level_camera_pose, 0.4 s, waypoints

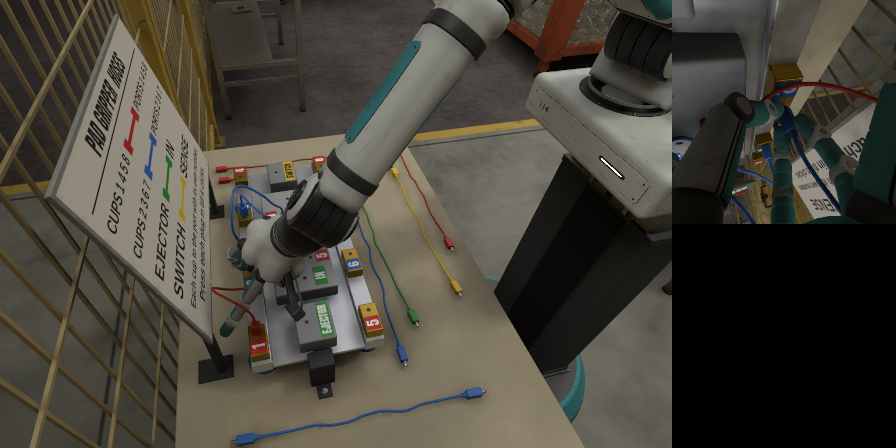R -132 546 418, -48 82 31, -70 -57 44, 15, tips 0 -14 146, 112 -37 129, 11 12 147, -11 12 147, -113 -37 129. Base. Camera 668, 1 73 69, 100 -1 0
R467636355452582531430443544015t500500500i500500500m500500500r500500500l500500500 B500500500

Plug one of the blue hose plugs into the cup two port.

R467638355452583530430444544023t500499500m464494479r538492477
